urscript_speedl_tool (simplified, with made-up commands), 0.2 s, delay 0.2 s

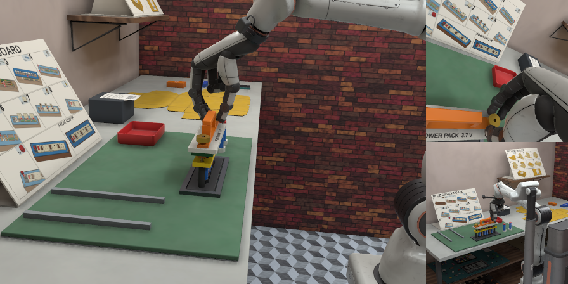R 12 236 962, 2 100 0, -83 1 56, 18, tips 21 46 176, 34 85 178, 9 87 177, -14 57 89, -30 56 80. Base. Camera 368, 1 30 95, 100 -4 0

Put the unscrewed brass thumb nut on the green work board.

speedl(in_tool([0.004, 0.000, -0.006, -0.05, 0.00, -1.19]), a=5)
rq_move(249)
set_thumb([0.002, -0.018, 0.005])
set_index([-0.003, 0.006, 0.001])
set_middle([0.002, 0.009, 0.005])
set_ring([-0.005, 0.005, -0.013])
set_little([-0.004, 0.003, -0.007])
set_base([0.000, 0.000, 0.00])
